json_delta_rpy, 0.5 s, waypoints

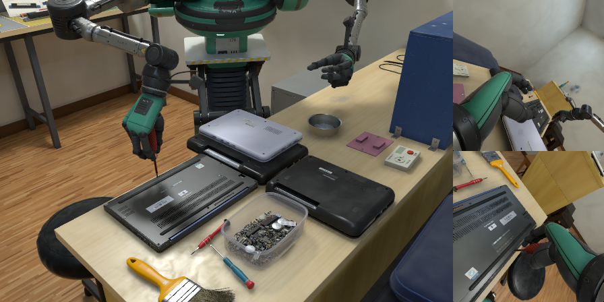R 529 -234 89, -17 4 -99, 79 -59 -16, 9, tips 16 33 124, 25 59 125, 6 56 125, -10 43 56, -22 42 51. L 363 211 207, 37 -93 -2, -93 -36 -3, 42, tips 15 -18 124, 23 -75 126, 6 -75 125, -10 -40 66, -21 -39 60. Base. Camera 1373 -137 584, -85 8 -51, 11 99 -2

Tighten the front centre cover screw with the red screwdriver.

{"right": {"position": {"x": 0.0, "y": 1.7, "z": 6.0}, "rotation": {"roll": 0.3, "pitch": 0.2, "yaw": 40.6}, "grip": 0.01, "thumb": {"thumb_x": 2.3, "thumb_y": 16.6, "thumb_z": -5.4}, "index": {"index_x": -2.4, "index_y": -9.3, "index_z": -3.1}, "middle": {"middle_x": -0.1, "middle_y": -3.7, "middle_z": -1.5}, "ring": {"ring_x": -0.1, "ring_y": 0.1, "ring_z": -0.1}, "little": {"little_x": 0.4, "little_y": 0.1, "little_z": 0.0}}, "left": {"position": {"x": 0.5, "y": 0.0, "z": -0.2}, "thumb": {"thumb_x": 0.0, "thumb_y": -0.1, "thumb_z": 0.0}, "index": {"index_x": 0.0, "index_y": -0.1, "index_z": 0.0}, "middle": {"middle_x": 0.0, "middle_y": -0.1, "middle_z": 0.0}, "ring": {"ring_x": 0.0, "ring_y": -0.1, "ring_z": -0.5}, "little": {"little_x": 0.3, "little_y": 0.0, "little_z": 0.0}}}
